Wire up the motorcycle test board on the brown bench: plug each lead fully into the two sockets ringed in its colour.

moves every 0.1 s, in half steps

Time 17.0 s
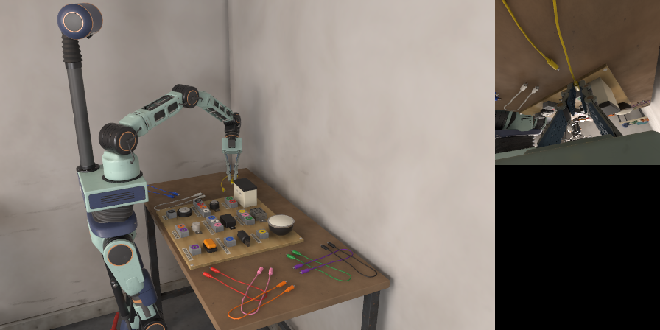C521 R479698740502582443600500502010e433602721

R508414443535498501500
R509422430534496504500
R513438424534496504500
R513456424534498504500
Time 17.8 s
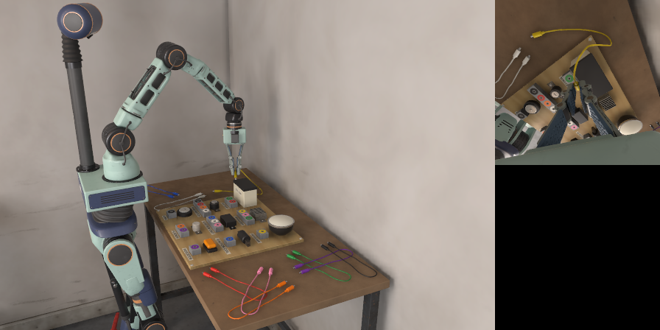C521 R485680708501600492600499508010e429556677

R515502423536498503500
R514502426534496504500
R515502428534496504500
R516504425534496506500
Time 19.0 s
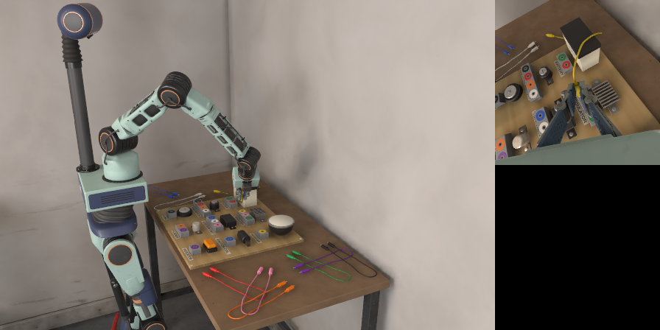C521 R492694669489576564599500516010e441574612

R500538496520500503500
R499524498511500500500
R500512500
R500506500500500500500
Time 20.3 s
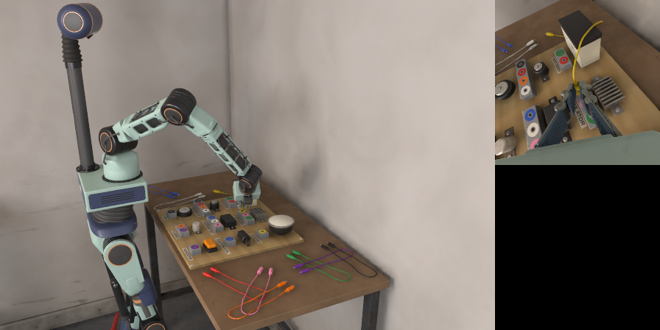C521 R492702668488571569599499517010e445587604

R500518500
R500520500
R500522500
R500520500
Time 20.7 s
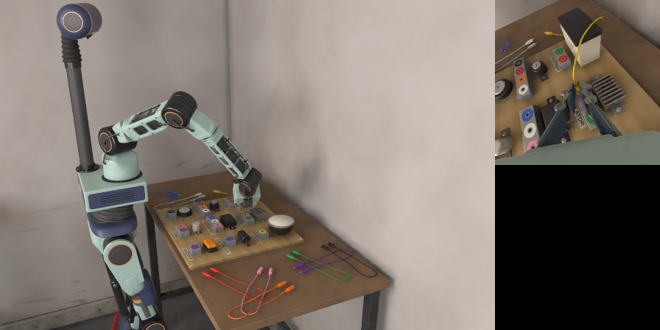C521 R492704668488570570599499517010e445589603

hold
hold
R500504500
R500496500
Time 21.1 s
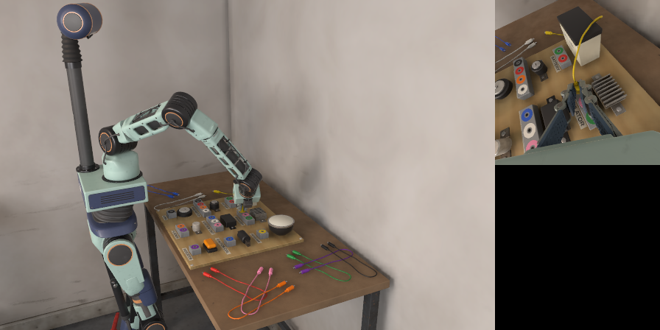C521 R492704668489571570599499517010e445589603

hold
hold
R499496498502500499511
hold
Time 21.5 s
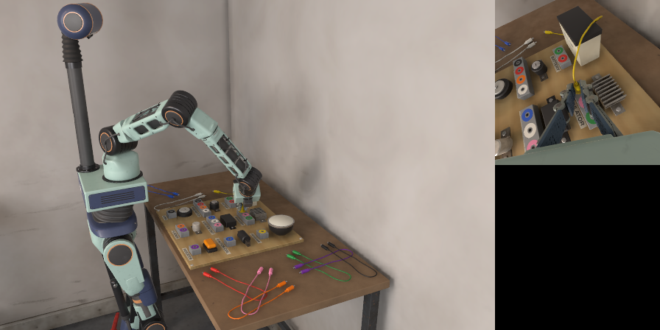C521 R492704668489571570599499517018e445588604

R499498498
hold
hold
R501496497
R502486493
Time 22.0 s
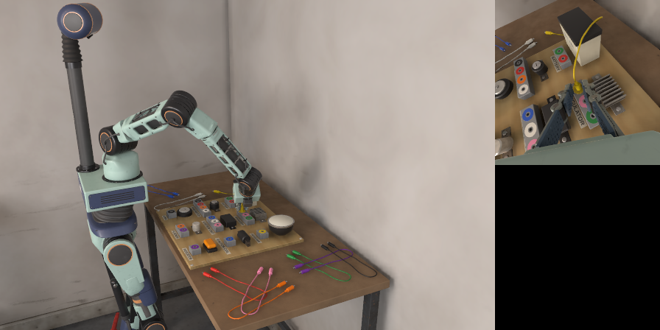C521 R492703668489571570599499517022e445588603

R504462488
R502438484498502501500
R501426485494508500500
R499426492491516499507
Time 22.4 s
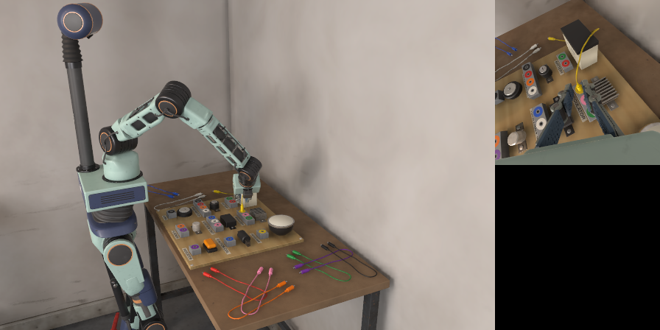C521 R493692665491572568599499514022e439578605

R493440505487524499500
R488462518483528500500
R484480532481530501500
R479492540479532502500
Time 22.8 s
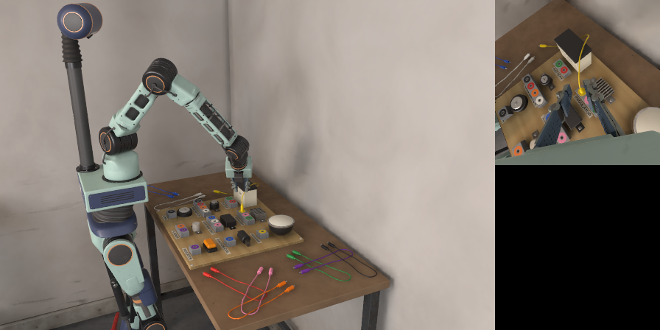C521 R491682668504580560600499494029e429562613

R477498545480532504500
R477498545480532504500
R479498545481532505500
R478498547481532507500
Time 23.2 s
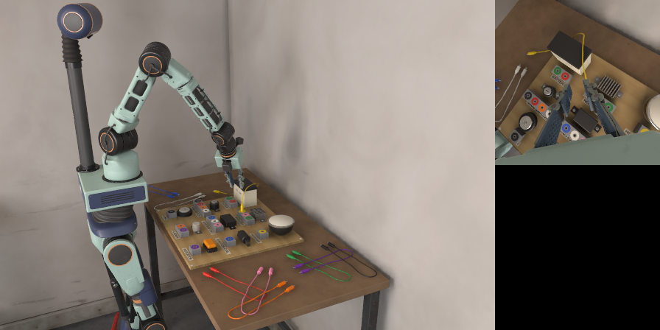C521 R486682678515588544595499469029e423551630

R478498547482530509500
R478498549482530509500
R480498548482532509500
R482496548483532511500
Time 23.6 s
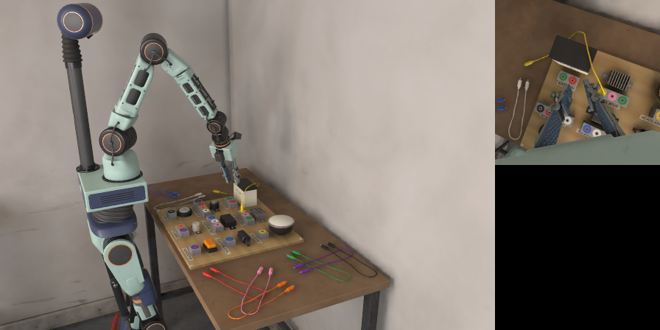C521 R481681689518594528585499448029e419546650

R480496548483532511500
R480498548484532513500
R481498550484532515500
R483498550486532514500
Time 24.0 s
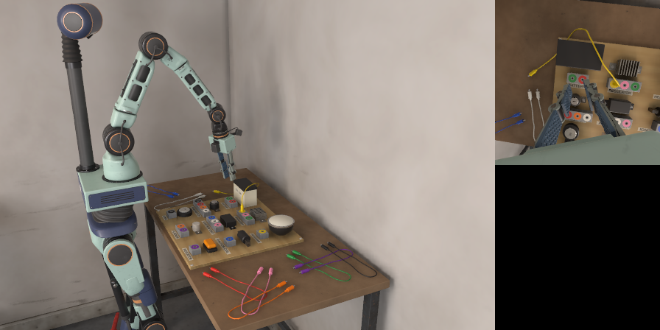C521 R477680699514598513571500429029e415545668

R481500550486534514500
R480500548487534516500
R482500548489532517500
R484500547491532516500
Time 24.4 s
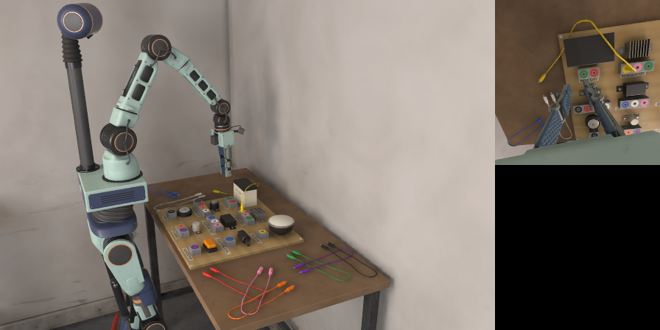C521 R473680710504600502551499414029e416549679

R484500547492532518500
R482500548493532520500
R484500547495532519500
R485502544495532519500
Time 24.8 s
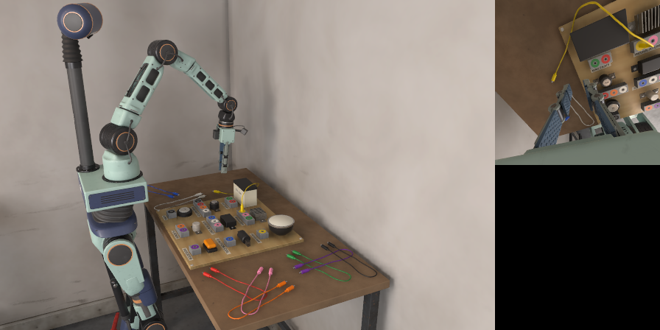C521 R470680721489599497529500404029e420554688

R485502544496532519500
R485506544498532518500
R485516544499532520500
R484532543499532520500
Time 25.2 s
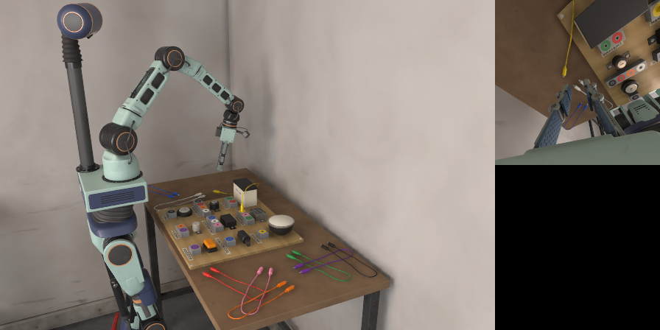C521 R466681730474597499504500400029e425561694

R487552537502532521500
R489566532504532520500
R492572523505532519500
R495570515505532517500
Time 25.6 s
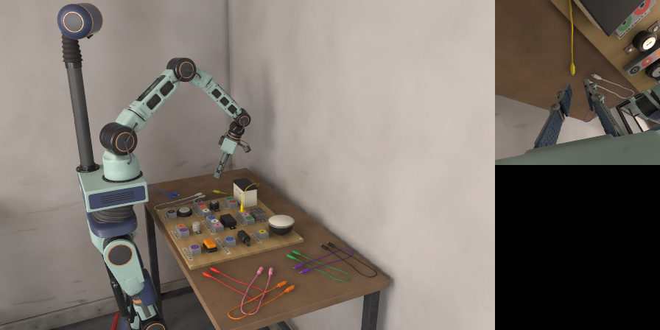C521 R464695738460591508480500402029e435573698

R498560507506530515500
R501546504505524513500
R502532499504516509500
R500520500504508505500
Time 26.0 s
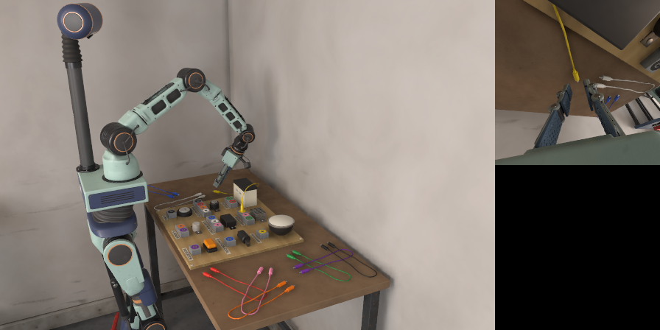C521 R464705739453586518463499407029e443582697

R500508500503504501500
hold
hold
R499506498499500498493
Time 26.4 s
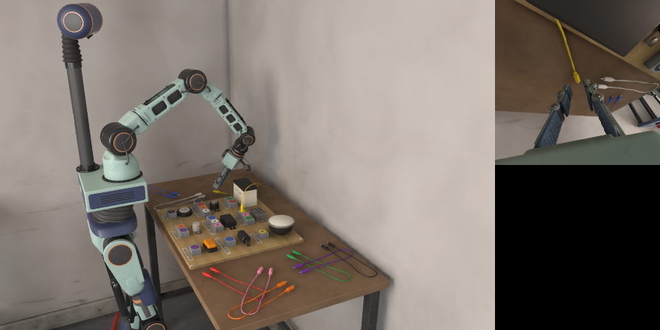C521 R464707739453586520461500408029e444582696

R499514498
R499522498
R500524500
R500522500
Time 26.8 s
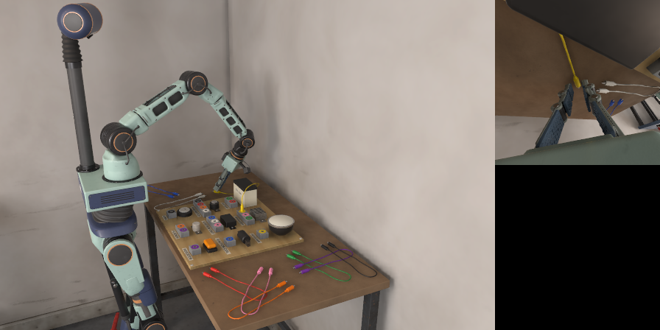C521 R464710738453586520461500408022e445585697

R499518498
R500512500
R500506500
R500504500
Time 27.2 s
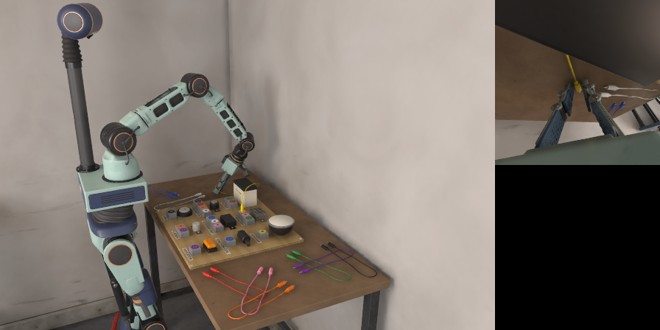C521 R464713738453586520461500408022e446587697

hold
hold
R502500499499500498478
hold
R500500500
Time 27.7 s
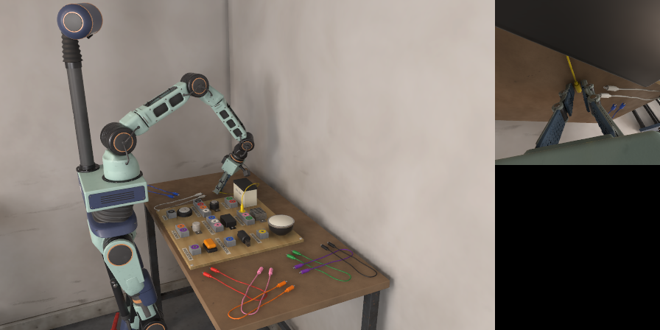C521 R464714738454587519461500408014e446586697

hold
hold
hold
hold
hold
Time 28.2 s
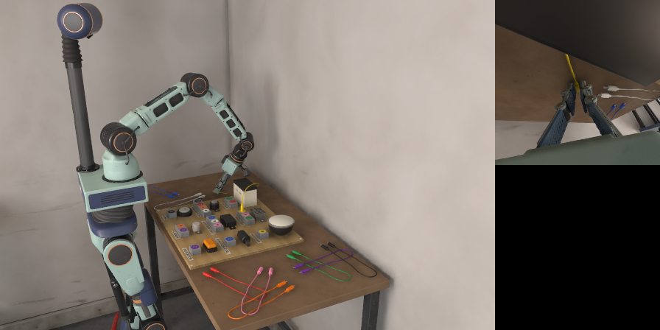C521 R464714738454587519461500408010e446586698

R500488500
R500472500
R500448500
R498430501
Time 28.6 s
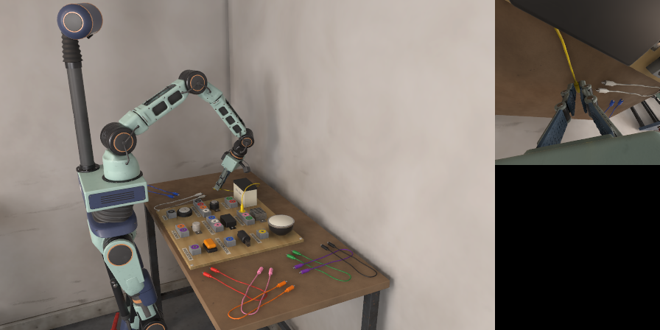C521 R464708738454587520461501408010e444582696

R498416501497498497500e460444496
R498412501495494491500
R496412501494492485500
R497412499493492481500
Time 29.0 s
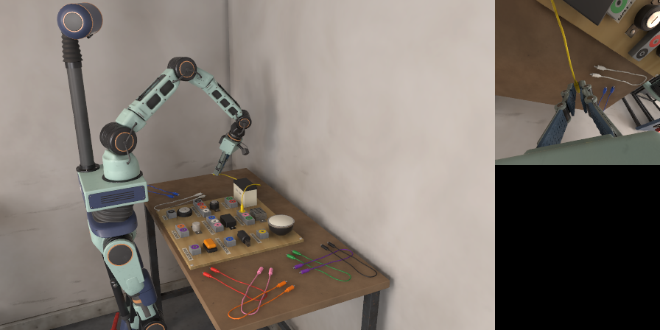C521 R463689738460590516464501407010e433568695

R504412488492492479500
R508414476492492479500
R516412459492492479500
R521412444492492479500
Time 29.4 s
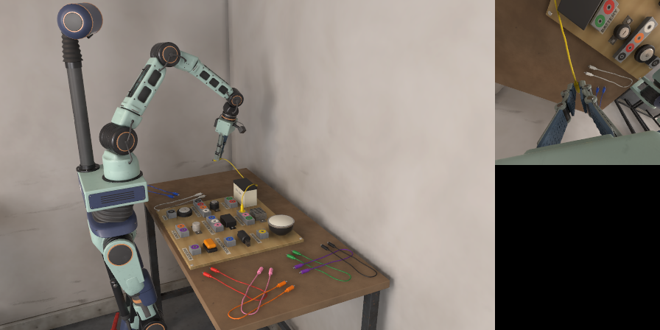C521 R464672735473596510469501405010e419555689

R525414437493492481500
R528420435493492481500
R528430435492490479500
R528444433492490479500
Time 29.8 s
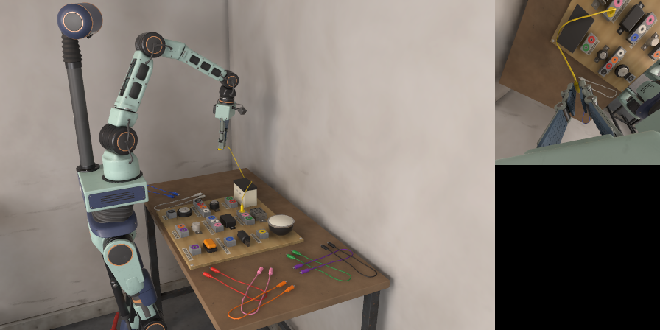C521 R471652719490599503476501403010e408545679

R527462432494492479500
R527478432496494478500
R525488432496492478500
R525494432493492477500
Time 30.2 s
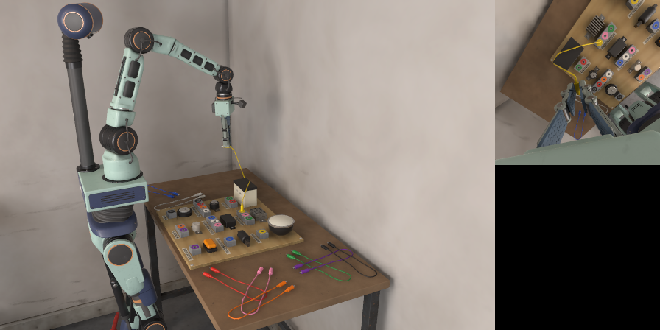C521 R476647706503600500481501402011e401541670

R527496432495492476500
R527502436496492478500
R518502459
R506500487499500496500
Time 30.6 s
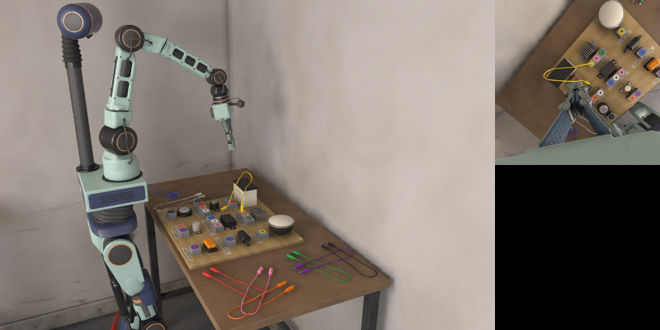C521 R482646691520598498487500401000e395538663

hold
hold
hold
R500500500500500500522
hold
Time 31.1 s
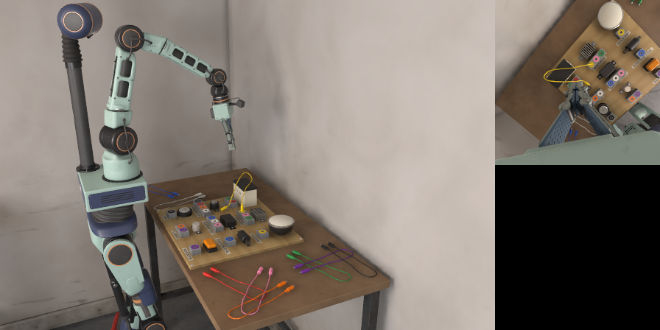C521 R482646691520598497487500401000e395538663

hold
hold
hold
hold
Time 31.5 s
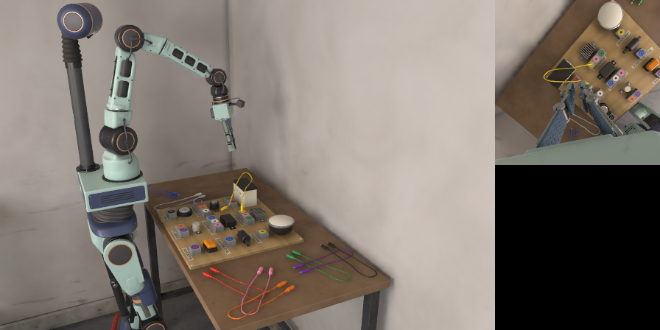C521 R482646691520598497486500401020e395538663

hold
hold
R500498500
R500494500
R498490501
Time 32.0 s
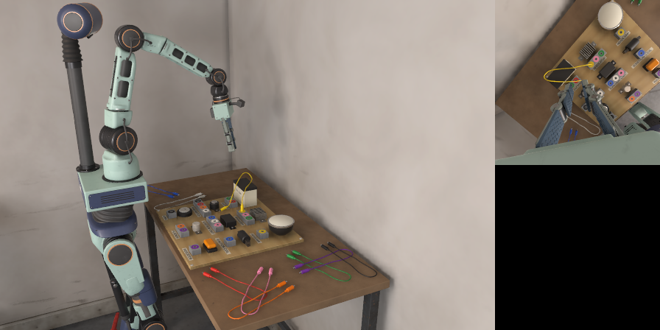C521 R482646691520598497486500401022e395538663

R496486500
R494490500501498502500
R496506500501494508500
R497530499501488514507
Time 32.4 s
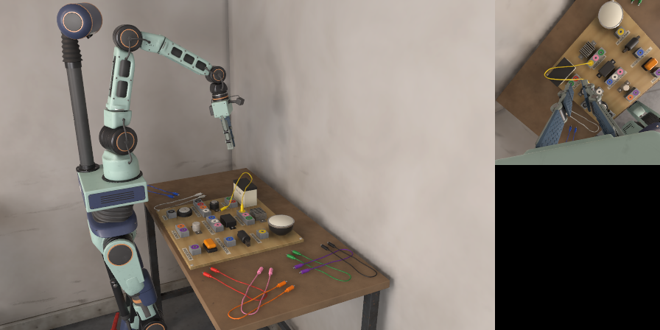C521 R481644691518598498489500401022e395538663

R497554497502482521500
R493568494501478525500
R491576493499476526500
R487576494499476526500
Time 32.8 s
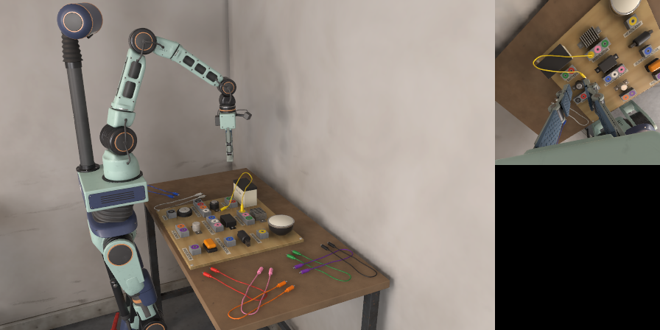C521 R480658690501600500504500400029e407542670

R484578493498476527500
R484576491497478525500
R483578494495476526500
R484578493493476526500
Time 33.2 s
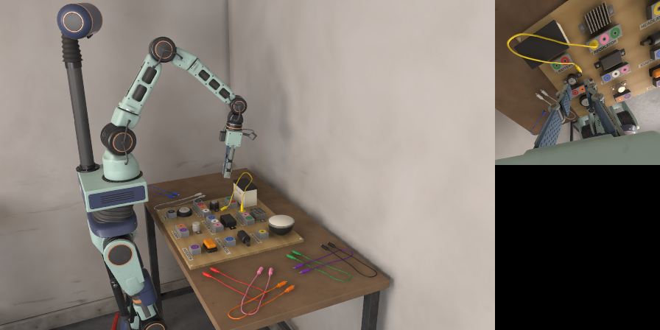C521 R476673689483598496520500402029e423552677

R487576494492478524500
R490576495492478523500
R493574498492476523500
R496568500490476523500
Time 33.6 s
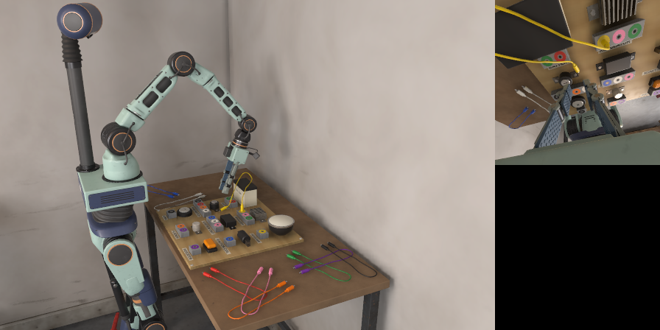C521 R474692688464592484539500408029e438566684

R498556501491480521500
R501544502491484516500
R503528501495490508500
R500516500497494503500
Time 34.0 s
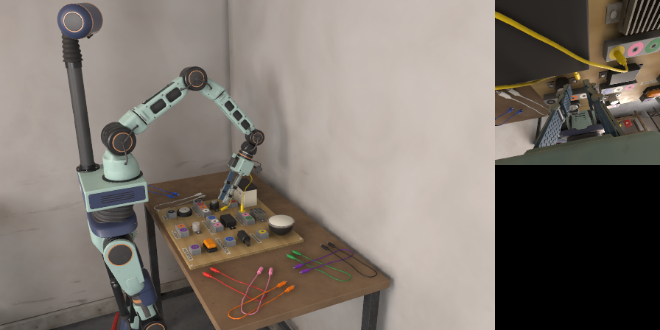C521 R474702688455586474550500414029e446579690

hold
hold
hold
R502506499502500499493
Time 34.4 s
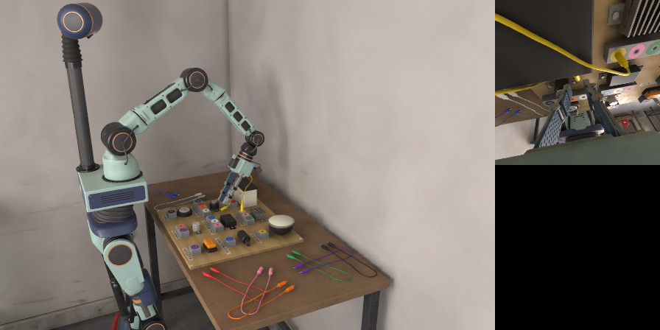C521 R474703688455585473551499414029e446580690

R502514499503500497500
R502520499503500497500
R502522499503500497500
R501522497
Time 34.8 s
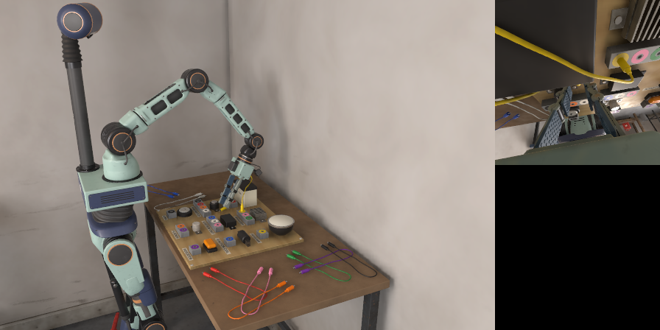C521 R474707688457587474552500414029e447581690

R501518497
R500512500
R500506500
R500502500
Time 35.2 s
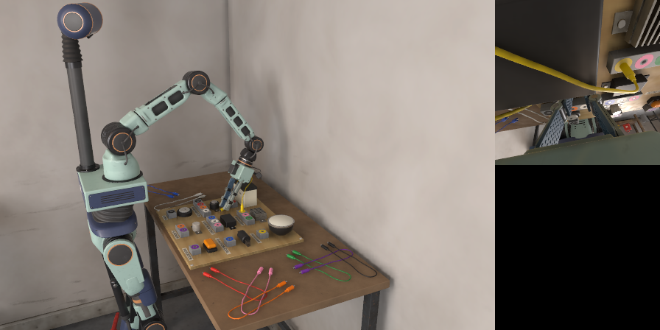C521 R474710688457587475552500414022e448583690

R500502500500500500478
hold
hold
hold
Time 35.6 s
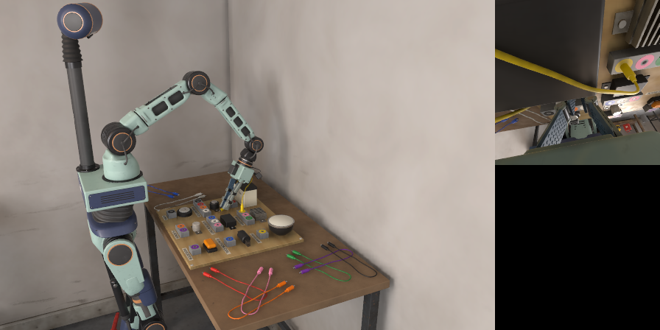C521 R474710688457587475552500414011e448583690

hold
hold
R500486500499500498500
R499470498500502496500
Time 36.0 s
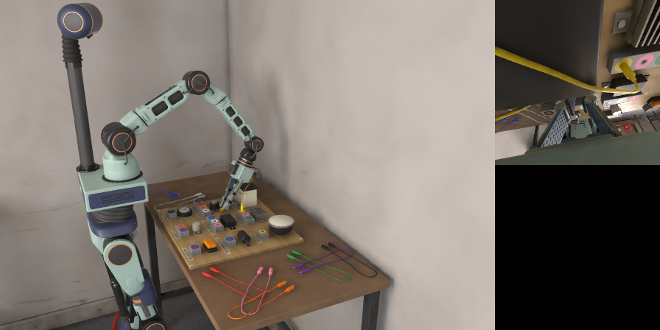C521 R474709688458587475552500414010e448582690

R500448494506506489500
R506428487512510480500
R514416471514514475500
R523416455515516473500
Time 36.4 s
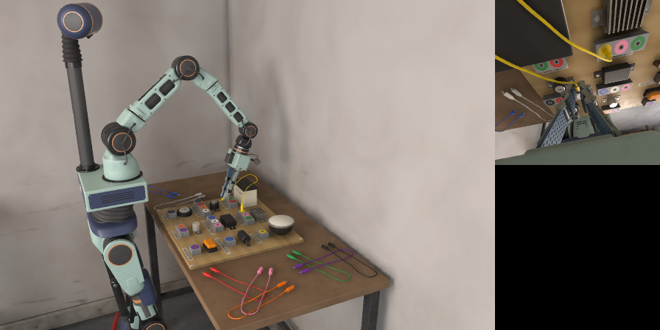C521 R476694684469594484545500411010e438565682

R534428439514518471500
R543442429514518469500
R546462424511518468500
R547478422511516468500
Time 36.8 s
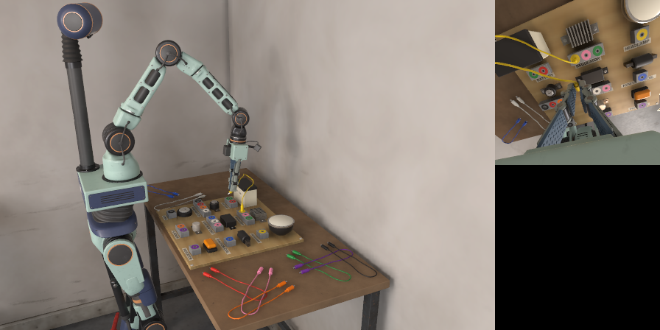C521 R484681669491600497533500405010e427552668

R546492424510516466500
R546500426508518467500
R546502426506518466500
R546502426506516466500
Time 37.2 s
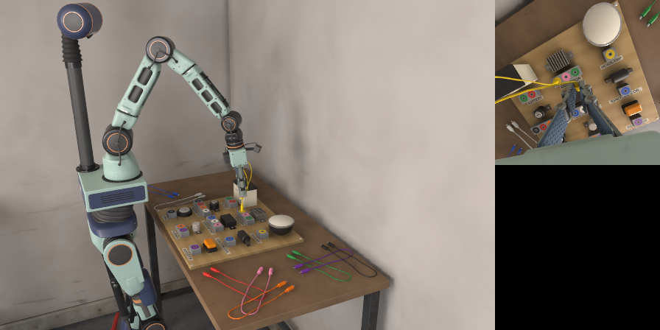C521 R494681653516599503520500402010e423548658

R546504426506516466500
R546506431506516466500
R537510445503514469500
R523514459501512476500
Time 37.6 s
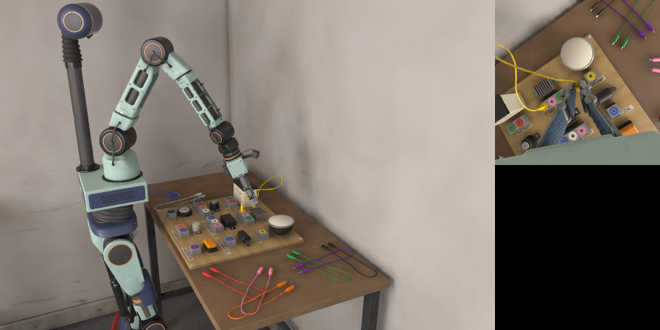C521 R504682638541591503509500400010e423548643

R516516470501510480500
R516526475500510478500
R515538477501512476500
R514542482502514471500
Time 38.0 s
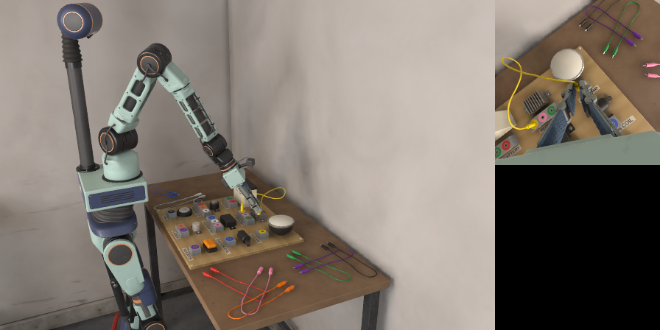C521 R506688631554584499500499400010e424554622

R511544489501514470500
R506542498502512471500e528588401
R501532504501508480500e523572433
R501520502500504489500e515544466
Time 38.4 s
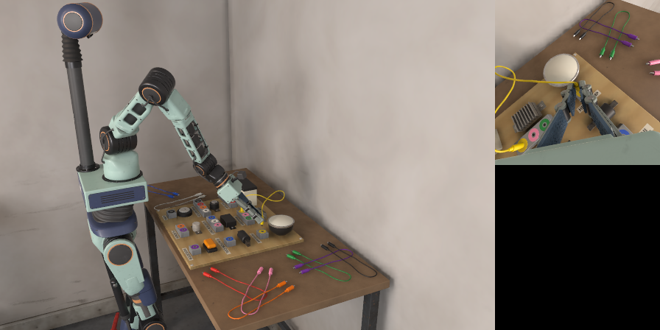C521 R508697630569572494491500400010e429571601

R500510500e509520490
R500504500499500498500e504506499
hold
hold
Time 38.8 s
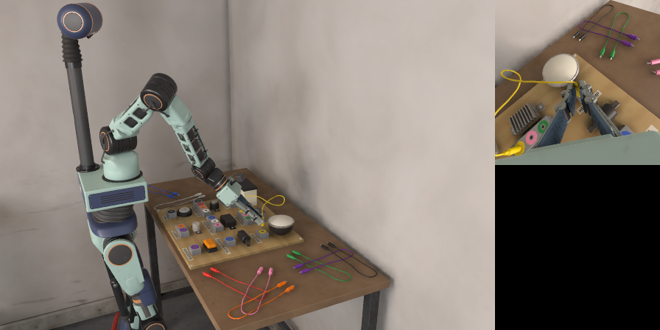C521 R508698630571570493490500400010e431574600

hold
hold
R499506498
R499510496
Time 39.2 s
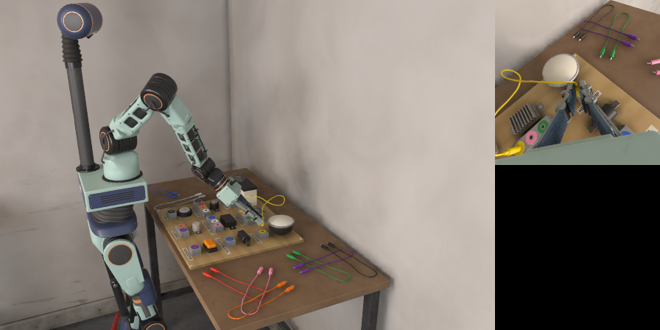C521 R508699630571570493490500400010e431574600

R499512496
R499512498
R500512500
R500512500
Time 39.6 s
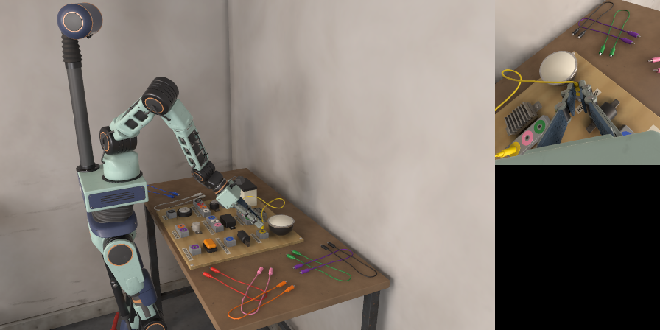C521 R508701630571570493490500400010e432577598

R500514500
R500518500
R498522501
R497522499
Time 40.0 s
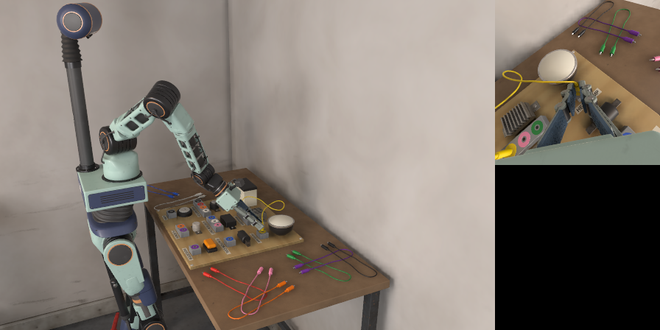C521 R508703630572569493490500400010e434579597

R497522499
hold
hold
R498504501
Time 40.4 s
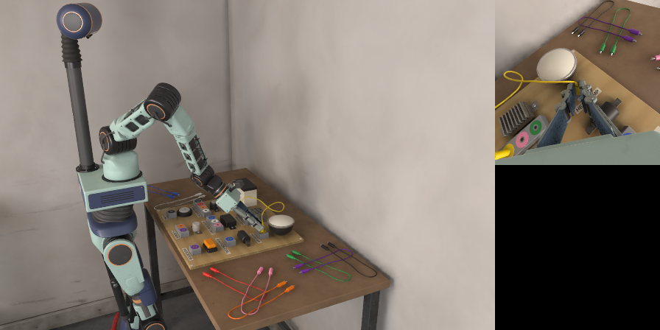C521 R508704630572569493491500400010e434581596

R498498501
R498496501
hold
hold
